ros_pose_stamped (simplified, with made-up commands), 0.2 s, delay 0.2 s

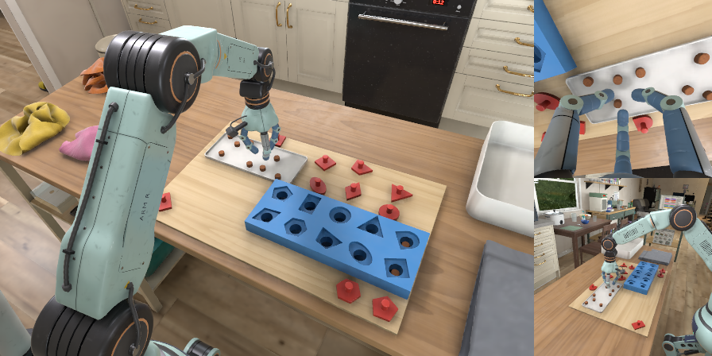R 540 79 867, -1 -2 -100, 72 69 -2, 30, tips 0 -23 146, 20 11 146, -20 12 146. Base. Camera -78 -353 1526, 57 40 -71, 50 -86 -8
pose: {position: {x: 0.5399, y: 0.0789, z: 0.8669}, orientation: {x: -0.390, y: -0.921, z: 0.010, w: 0.003}}
gripper: {position: 0.0301}
thumb: {thumb_x: 0.0000, thumb_y: -0.0230, thumb_z: 0.1464}
index: {index_x: 0.0197, index_y: 0.0113, index_z: 0.1464}
middle: {middle_x: -0.0203, middle_y: 0.0116, middle_z: 0.1462}
base: {forward: 0.0000, left: 0.0000, turn_left: 0.000}

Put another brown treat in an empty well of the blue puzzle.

pose: {position: {x: 0.5618, y: 0.1645, z: 0.8591}, orientation: {x: -0.390, y: -0.921, z: 0.005, w: 0.000}}
gripper: {position: 0.0297}
thumb: {thumb_x: 0.0000, thumb_y: -0.0227, thumb_z: 0.1466}
index: {index_x: 0.0192, index_y: 0.0113, index_z: 0.1467}
middle: {middle_x: -0.0199, middle_y: 0.0114, middle_z: 0.1466}
base: {forward: -0.0001, left: -0.0001, turn_left: 0.000}
